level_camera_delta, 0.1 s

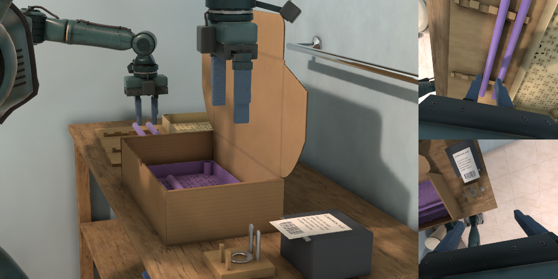R 30 196 930, 0 100 0, 24 0 -97, 110. L -167 410 1749, 1 100 0, 96 -1 28, 30. Base. Camera 493, 0 26 97, 100 0 0

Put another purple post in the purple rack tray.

L490530537500500500500 B500500500
